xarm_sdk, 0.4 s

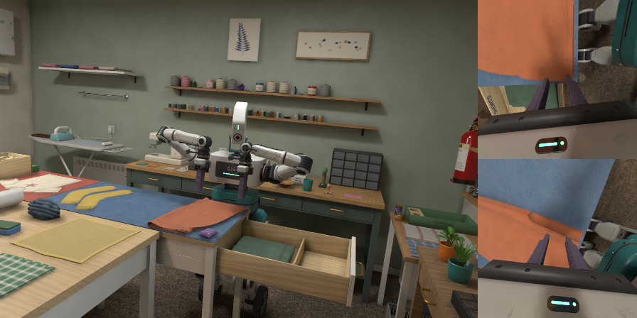R 359 -103 231, 13 -2 -99, -98 -12 -13, 42. L 336 138 225, 7 0 -100, -99 -8 -7, 43. Base. Camera 1968 670 724, -93 -32 -17, -34 94 8
right.set_servo_cartesian([359.0, -102.5, 231.4, -172.6, -1.8, -83.2])
right.set_gripper_position(279)
left.set_servo_cartesian([336.2, 137.7, 225.3, -175.9, -0.2, -85.5])
left.set_gripper_position(283)
base.move(0.0, 0.0, 0.0)

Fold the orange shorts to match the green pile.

right.set_servo_cartesian([308.6, -85.2, 206.9, -176.7, -0.1, -89.2])
left.set_servo_cartesian([306.1, 131.2, 205.2, -177.0, 0.1, -89.2])
